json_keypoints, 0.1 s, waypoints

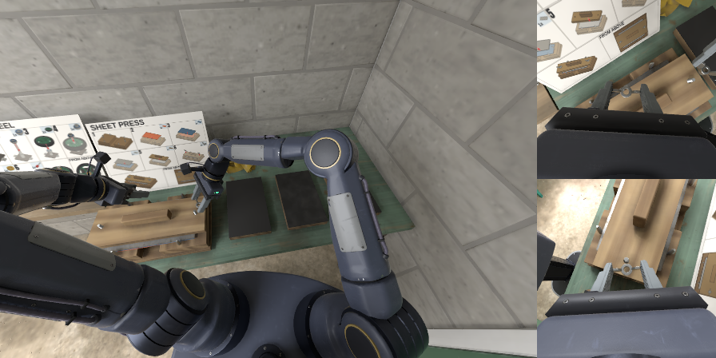R 368 277 131, -36 46 -81, 79 61 0, 48. L 372 469 174, 53 -17 -83, -36 -93 -4, 48. Base. Camera 47 9 719, 60 5 -80, 8 -100 0
{"right": {"points": [410.4, 221.5, 227.8, 340.7, 256.3, 130.4, 394.6, 298.1, 130.7]}, "left": {"points": [308.8, 489.7, 274.4, 359.5, 437.6, 173.0, 384.3, 501.1, 175.8]}, "base": [0.0, 0.0, 0.000]}

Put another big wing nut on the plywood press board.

{"right": {"points": [410.7, 220.7, 227.5, 345.1, 258.8, 130.1, 391.3, 294.4, 130.4]}, "left": {"points": [241.5, 562.6, 264.3, 297.8, 515.6, 164.9, 312.9, 572.4, 164.0]}, "base": [0.1, 0.3, -0.001]}
